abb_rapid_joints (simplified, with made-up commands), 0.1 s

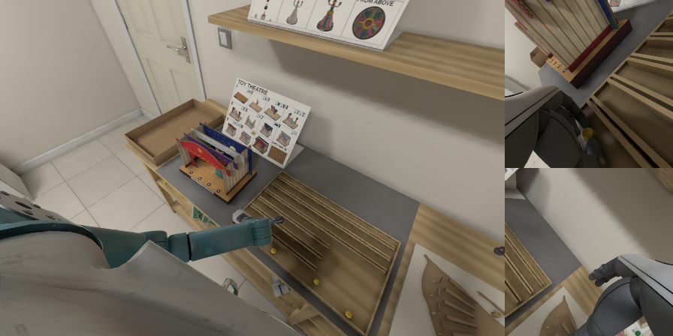R joints 10 26 14 133 31 -105 8, 395 -340 1074, 0 0 -100, 100 0 0, 96, tips 15 -12 123, 21 106 124, 4 106 125. L joints 14 15 -48 79 -16 -89 118, 378 217 753, 6 -2 -100, -36 -93 0, 10, tips 17 -29 106, 18 -64 107, 6 -43 74. Torso joints 427. Base. Head 28 49. Camera 102 36 1481, 58 31 -76, 47 -88 0
T_ROB_R: MoveAbsJ [10.1,26.1,14.5,133.4,30.8,-104.8,8.3], v10, fine, tool0;
T_ROB_R: g_MoveTo 96.0;
T_ROB_R: Set_thumb [15.0,-12.0,123.1];
T_ROB_R: Set_index [21.2,105.6,124.3];
T_ROB_R: Set_middle [4.1,106.3,125.3];
T_ROB_L: MoveAbsJ [14.1,15.4,-48.3,78.9,-16.4,-88.7,117.6], v10, fine, tool0;
T_ROB_L: g_MoveTo 9.8;
T_ROB_L: Set_thumb [17.0,-29.0,105.7];
T_ROB_L: Set_index [17.7,-64.2,107.1];
T_ROB_L: Set_middle [6.1,-43.4,74.5];
Set_torso [427.5];
Set_base [0.0,0.0,0.0];
Set_head [28.2,49.2];

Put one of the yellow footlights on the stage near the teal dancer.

T_ROB_R: MoveAbsJ [10.3,26.1,14.4,133.3,30.7,-104.9,8.3], v10, fine, tool0;
T_ROB_L: MoveAbsJ [14.2,15.3,-48.4,78.3,-16.4,-88.3,117.7], v30, fine, tool0;
T_ROB_L: g_MoveTo 7.4;
T_ROB_L: Set_thumb [17.4,-30.2,106.0];
T_ROB_L: Set_index [18.6,-60.9,108.1];
T_ROB_L: Set_middle [6.1,-43.4,74.6];
Set_base [-0.1,0.0,0.0];
